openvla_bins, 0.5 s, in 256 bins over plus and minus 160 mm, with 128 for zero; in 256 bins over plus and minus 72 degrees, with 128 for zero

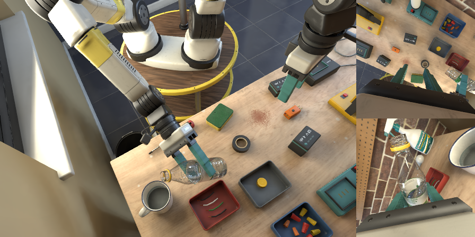R 68 159 616, 59 80 -10, -55 49 68, 59. L 286 -73 555, 10 51 85, -72 63 -29, 50. Camera 745, -11 -51 -85

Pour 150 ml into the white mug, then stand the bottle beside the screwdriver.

128 128 128 128 128 128 113 128 128 128 128 128 128 117
